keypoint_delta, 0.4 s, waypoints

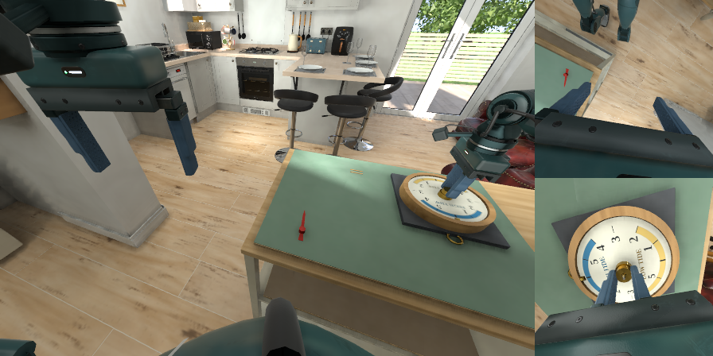R 470 336 364, 0 100 0, 33 0 94, 25. L -157 140 202, 0 100 0, -100 0 6, 110. Base. Camera 410, 0 63 77, 100 0 0

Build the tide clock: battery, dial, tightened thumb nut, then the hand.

R500500499497500534503500467 L500500500
